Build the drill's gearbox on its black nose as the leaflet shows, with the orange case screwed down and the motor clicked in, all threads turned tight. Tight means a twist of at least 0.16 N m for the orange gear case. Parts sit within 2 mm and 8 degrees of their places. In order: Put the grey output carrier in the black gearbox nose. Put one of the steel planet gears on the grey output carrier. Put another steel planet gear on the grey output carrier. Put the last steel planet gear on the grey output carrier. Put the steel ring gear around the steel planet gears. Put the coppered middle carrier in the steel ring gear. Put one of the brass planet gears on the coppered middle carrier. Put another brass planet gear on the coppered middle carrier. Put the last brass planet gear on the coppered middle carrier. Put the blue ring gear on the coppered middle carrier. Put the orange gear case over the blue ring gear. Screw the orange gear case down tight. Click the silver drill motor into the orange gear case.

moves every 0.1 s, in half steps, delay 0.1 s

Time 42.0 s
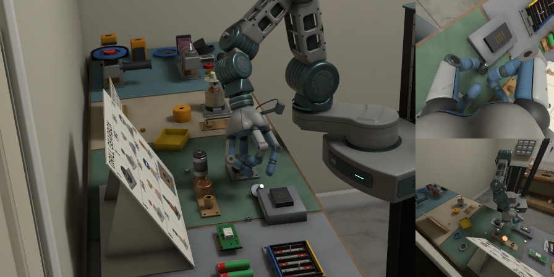C524 R519695624518585450406500467030t500471657i521500625m500520650r479500624e550594687

R506526483m500501501
R505522487e484506496
R504518489
Rm500501501
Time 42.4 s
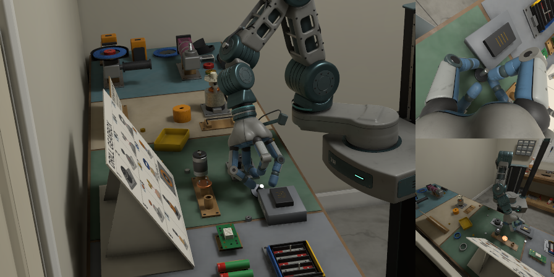C524 R520700621518585450406500467031t500471657i521500625m500521651r479500624e546595685

R501502498
R500500500
Rm500501501
hold
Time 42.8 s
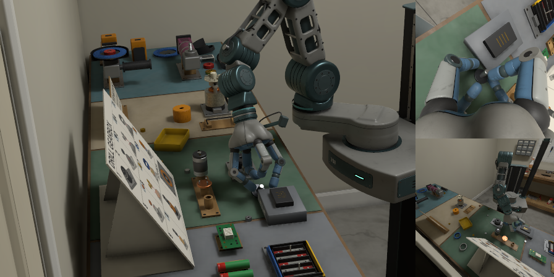C524 R520701621518585450406500467032t500471657i521500625m500522652r479500624e545595684

hold
Rt500503501m500498500
Rm500498500
Rt500503501
Rt500503501m500498500
Rt500504500m500498500
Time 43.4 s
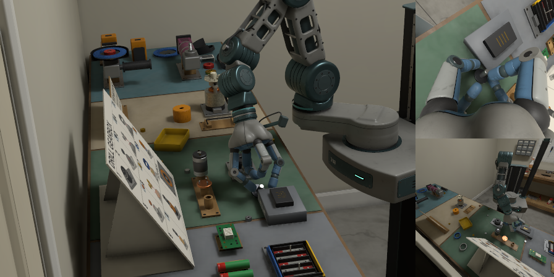C524 R520701621518585450406500467028t500474658i521500625m500521653r479500624e545595684

Rt500505500m500498500
Rt500506499m500498500
Rm500498500
Rm500498500
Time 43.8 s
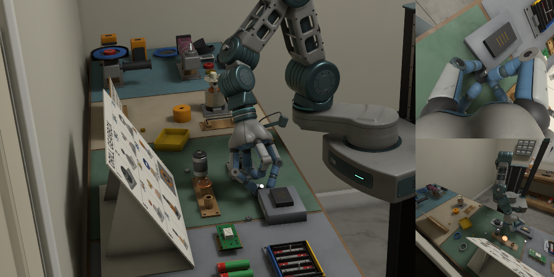C524 R520701621518585450406500467022t500478659i521500625m500519653r479500624e545595684

Rm500498500
Rm500498500
Rm500498500
Rt500503500m500498500
Rm500498500
Rt500503500m500498500
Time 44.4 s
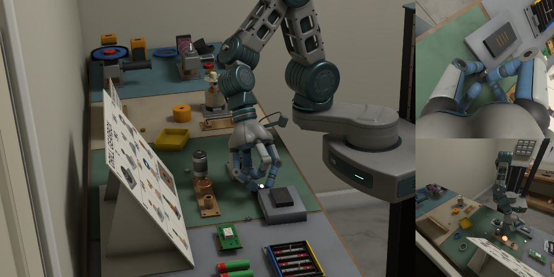C524 R520701621518585450406500467014t500483658i521500625m500516653r479500624e545595684

Rt500504500m500498500
Rt500504500m500498500
Rm500498500
Rt500503499
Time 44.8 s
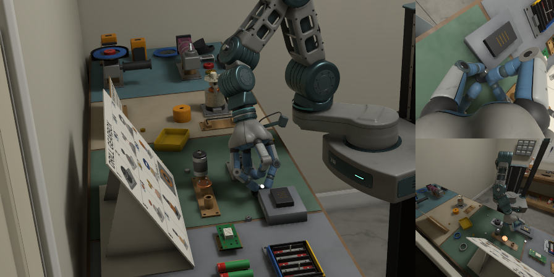C524 R520701621518585450406500467009t500487658i521500625m500515653r479500624e545595684

Rt500504498m500498500
Rt500505497
Rt500505497
Rm500498500
hold
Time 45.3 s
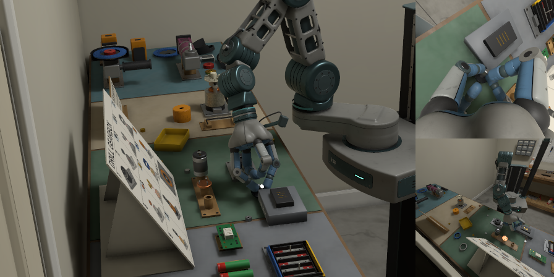C524 R520701621518585450406500467008t500489657i521500625m500516654r479500624e545595684

hold
hold
hold
hold
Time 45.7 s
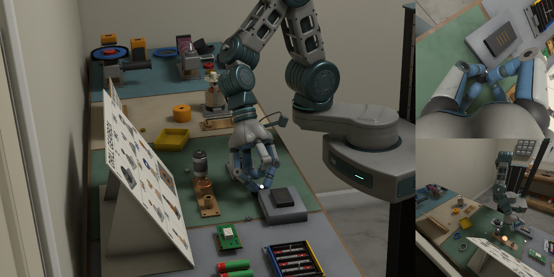C524 R520701621518585450406500467008t500489657i521500625m500516655r479500624e545595684

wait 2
R499486504502500501500
R499474508508500503500
R505470515515500505500t500498501m500498500
R511474517521498508500m500498500
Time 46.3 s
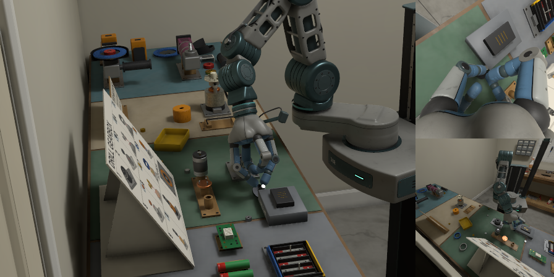C524 R520697622516587453406500467003t500492655i521500625m500514655r479500624e548594686

R515484518526496510500t500497502m500498500
R517492519530494511500
R519498518532494512500m500498500
R519498518532494512500m500498500
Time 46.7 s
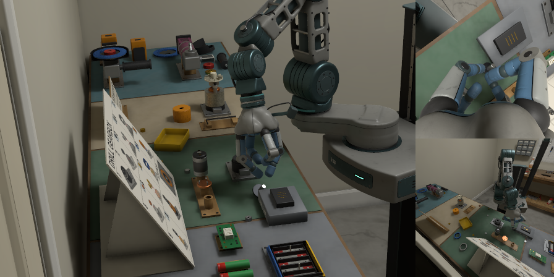C524 R523694627510595471407499464005t500488658i521500625m500513655r479500624e557593688

R519500518530494511500m500498500
R519502518530494511500m500498500
R519502518532494512500m500498500e492498493
R520502516531494514500m500498500e485498488
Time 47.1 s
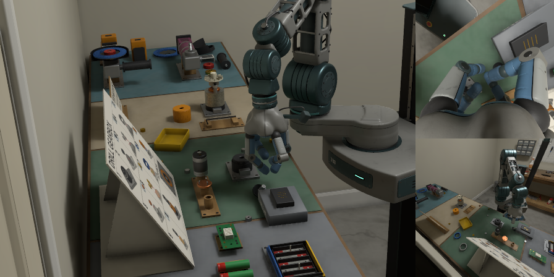C524 R527694631503600493408500460003t500488658i521500625m500510655r479500624e560593687

R519504518531496514500e486498480
R520506516529496513500
R520506516529496513500m500500501
R520508516531494515500
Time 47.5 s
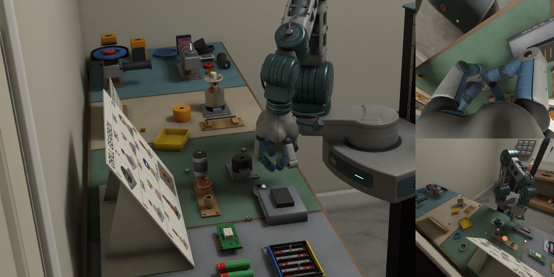C524 R531695635493599515410500457001t500488658i521500625m500509655r479500624e557593683

R521512514531496515500m500501501
R519516511529498513500m500501501
R516518508524498511500m500502501
R512520507520498509500
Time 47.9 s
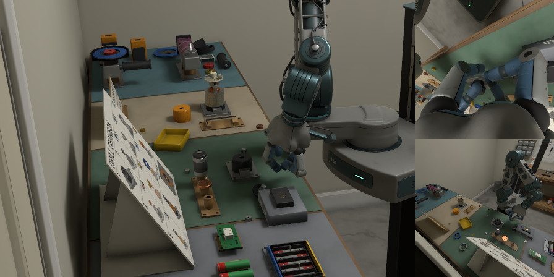C524 R534698639482592535411500455002t500488658i521500625m500510656r479500624e556593672

R509518503514500507500m500502501
R506512502511500506500m500501501
R504506501
R502502501502500501500
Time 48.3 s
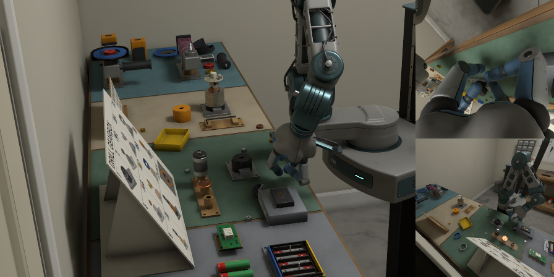C524 R536701640477587544411500454004t500488658i521500625m500512657r479500624e557594661

hold
Re501510503
Re501510504
Re501510504
R500502500
Re501510503
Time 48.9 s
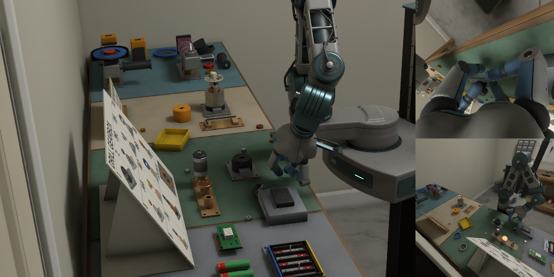C524 R536701640477587544411500454004t500488658i521500625m500512657r479500624e557594660

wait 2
Rt500497500m500502500
hold
Rt500497500m500502500
Rt500497500m500502500
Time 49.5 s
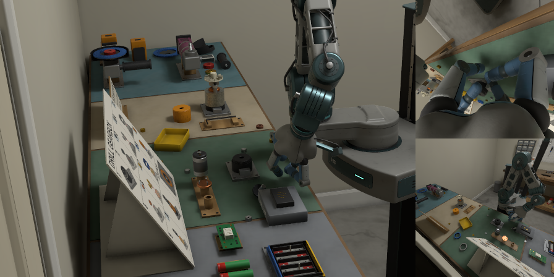C524 R536701640477587544411500454007t500487658i521500625m500513657r479500624e557594660

Rt500497500m500502500
Rt500497500m500502500
Rt500497499m500502500
Rt500497499m500502500
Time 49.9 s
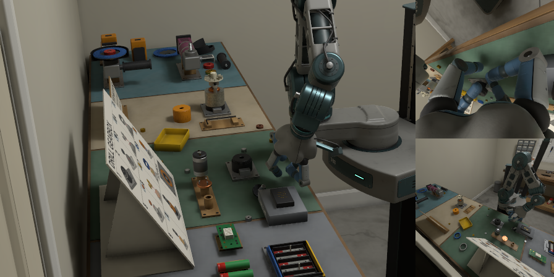C524 R536701640477587544411500454013t500483658i521500625m500515657r479500624e557594660

Rt500497499m500502500
Rt500497499m500502500
Rt500497499m500502500
Rt500497499m500502500
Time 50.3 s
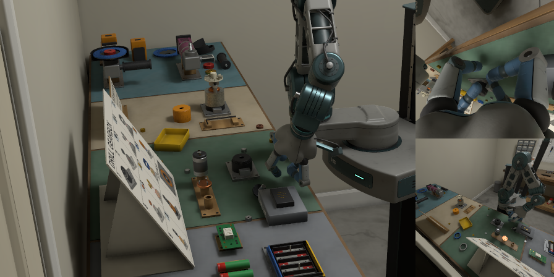C524 R536701640477587544411500454019t500479656i521500625m500517657r479500624e557594660

R500498500t500494500m500503500
R498492499494500498500t500493501m500503500
R492484497488498493500t500492501m500503500
R489476496482498491500t500492501m500503500
